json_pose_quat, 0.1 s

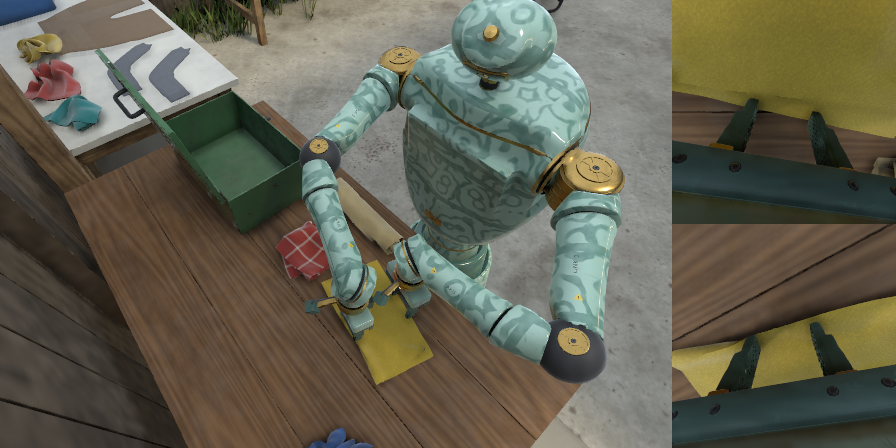R 517 82 22, 1 0 -100, -23 -97 0, 56. L 385 119 19, -1 1 -100, -24 -97 -1, 56. Base. Camera 737 328 863, -36 -47 -81, -78 62 -2
{"right": {"position": [0.517, 0.082, 0.022], "rotation": [0.001, 0.993, -0.118, 0.003], "gripper": 0.056}, "left": {"position": [0.385, 0.119, 0.019], "rotation": [0.004, -0.993, 0.119, 0.003], "gripper": 0.056}, "base": [0.000, 0.000, 0.000]}

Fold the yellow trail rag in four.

{"right": {"position": [0.517, 0.082, 0.020], "rotation": [-0.002, 0.993, -0.118, 0.004]}, "left": {"position": [0.385, 0.119, 0.017]}}
